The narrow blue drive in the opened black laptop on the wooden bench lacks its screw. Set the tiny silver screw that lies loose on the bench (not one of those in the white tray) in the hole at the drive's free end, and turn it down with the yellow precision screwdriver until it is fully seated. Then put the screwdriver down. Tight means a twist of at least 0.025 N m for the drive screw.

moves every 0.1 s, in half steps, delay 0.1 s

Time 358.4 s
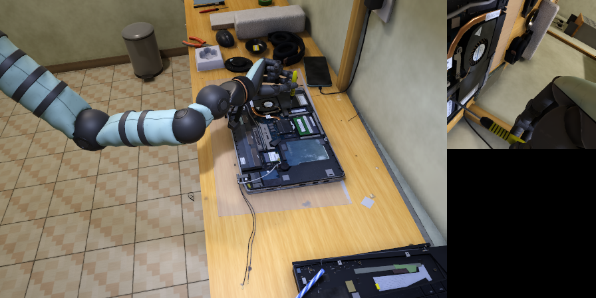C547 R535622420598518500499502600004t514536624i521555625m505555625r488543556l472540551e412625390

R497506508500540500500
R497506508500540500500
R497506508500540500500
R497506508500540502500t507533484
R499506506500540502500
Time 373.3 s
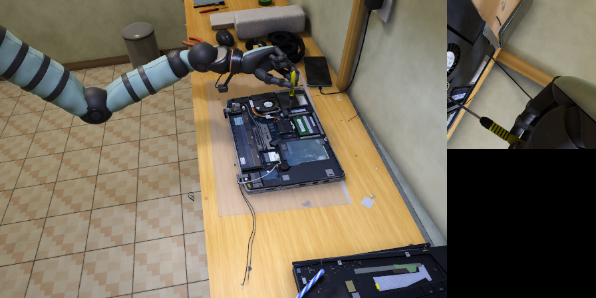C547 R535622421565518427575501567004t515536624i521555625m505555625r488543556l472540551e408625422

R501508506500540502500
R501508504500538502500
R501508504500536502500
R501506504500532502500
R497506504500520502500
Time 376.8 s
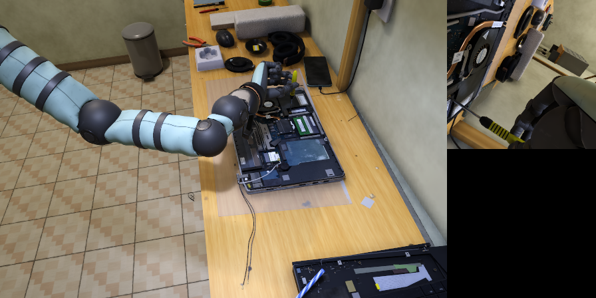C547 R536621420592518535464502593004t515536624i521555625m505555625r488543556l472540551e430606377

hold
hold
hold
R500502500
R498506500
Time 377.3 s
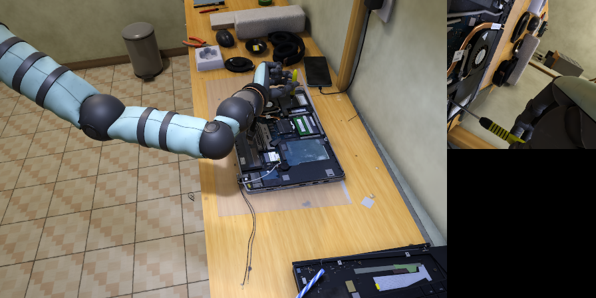C547 R535621420591518536463502593004t515536624i521555625m505555625r488543556l472540551e430605377

R498506500
hold
R500502500
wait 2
R498504500
R498508500500502500500
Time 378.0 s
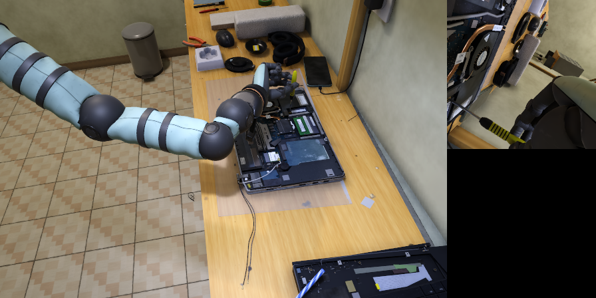C547 R535622420591518536463502593004t514536624i521555625m505555625r488543556l472540551e430606377

R498508502500514500500
R497508504500524500500
R493508507500532500500
R495506507500536502500
R495506509500538502500
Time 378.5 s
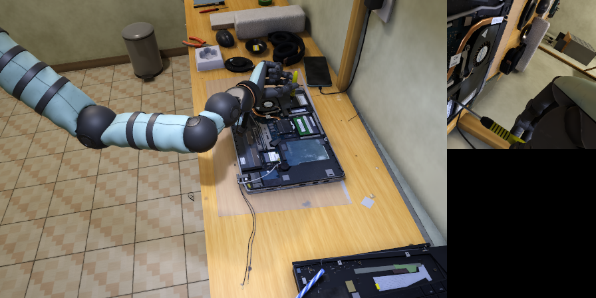C547 R535622420597518515485502599004t514536624i521555625m505555625r488543556l472540551e418620385

R495506507500540500500t507533484
R495506507500540500500
R495506507500540500500
R499506508500540500500
R499506508500540500500
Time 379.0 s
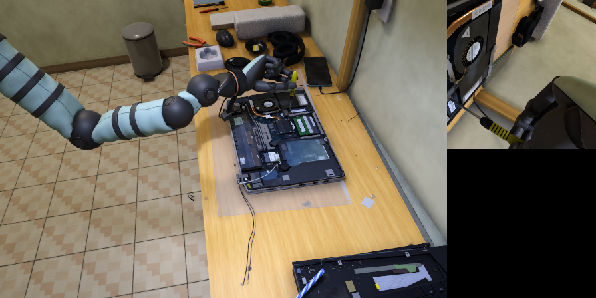C547 R535622421596518479521502598004t514536624i521555625m505555625r488543556l472540551e404630397

R499506508498542500500
R497506508498542500500
R497506508500540500500
R501506506500540502500
R501506506500540502500
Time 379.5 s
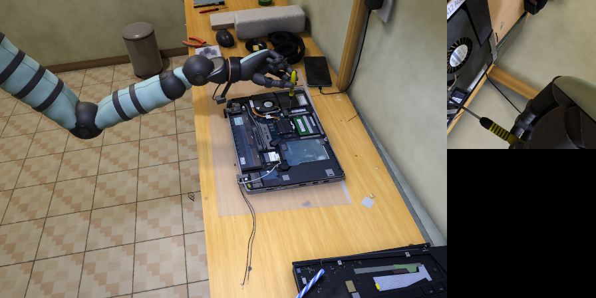C547 R535622421582518445555502583004t514536624i521555625m505555625r488543556l472540551e401631410

R501508508500540500500
R501508508500540500500
R501508506500540502500
R501508506500540502500
R501508506500542502500
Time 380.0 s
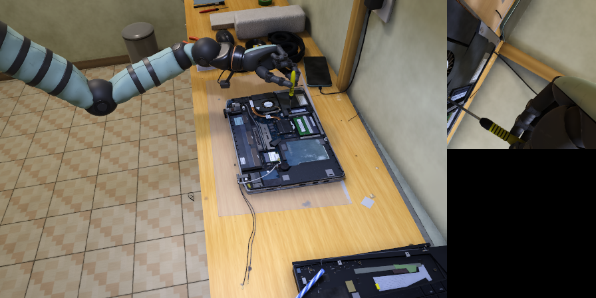C547 R535622422557518420581501558004t514536624i521555625m505555625r488543556l472540551e410622425

R501508504500540502500
R501508504500534502500
R500506502500530502500
R498506502500520502500
hold
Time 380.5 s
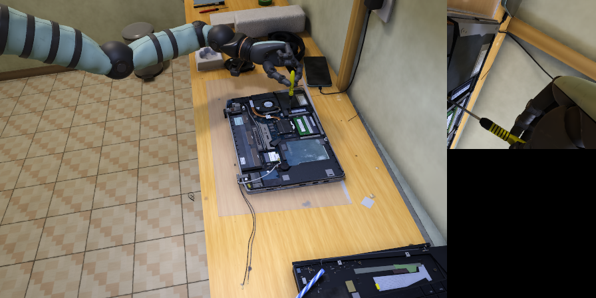C547 R536622422532518407594502533004t514536624i521555625m505555625r488543556l472540551e423605439

hold
hold
R500500498
R501494496
R501494496500488500500
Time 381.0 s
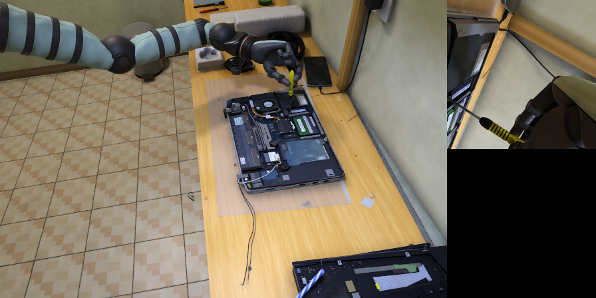C547 R535622422531518407595502532004t515536624i521555625m505555625r488543556l472540551e424604439

R498496498500476500500
R493502493500470500500
R495498495500464500500
R495498495500462500500
R495500495500460500500
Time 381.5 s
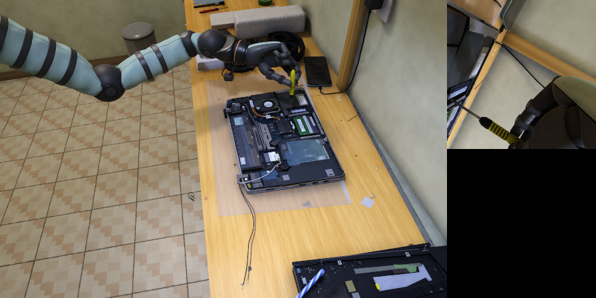C547 R535621421557518420581502558004t515536624i521555625m505555625r488543556l472540551e411622426

R497500495500460498500
R497500493500460498500
R497500493500462500500
R497500493500462500500
R499500494500460500500
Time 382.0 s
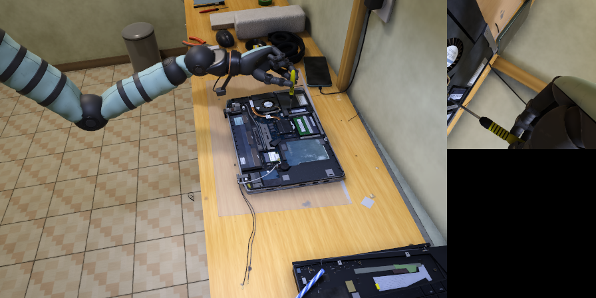C547 R535621421582518445555503583004t515536624i521555625m505555625r488543556l472540551e402631410

R499502492502460500500
R501504492502460500500
R501502492502460500500
R501500492502460500500
R503502492502460500500
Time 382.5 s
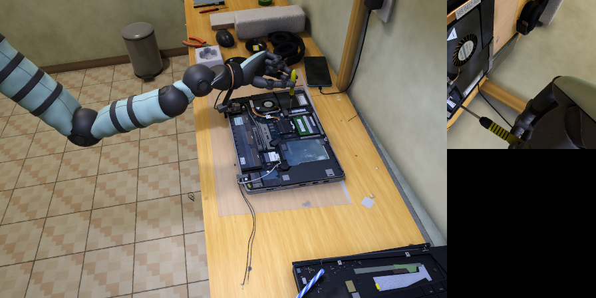C547 R535621421596518479521503598004t515536624i521555625m505555625r488543556l472540551e404630397

R505500493502460500500
R505500493500460502500
R503500492500460502500
R503500492502460500500
R505500493502462500500
